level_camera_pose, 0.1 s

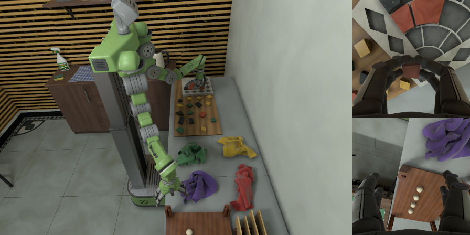R -81 950 478, 0 100 0, 96 0 28, 126, tips 18 -74 147, 18 74 147, -18 74 147, -18 -74 147. L 146 1051 1538, 0 100 -1, 62 1 79, 5, tips 18 14 143, 18 -7 142, -18 -26 147, -18 26 147. Base. Camera 1129, -4 68 74, 100 6 0
R480737369500600500596500528126t500500500i500500500m500500500r500500500 L537763634500600499562501579005t500500500i500500500m500500500r500500500 B500500500

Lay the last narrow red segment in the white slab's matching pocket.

R480737370 L537763650500600500530500596005m500515495r500486496
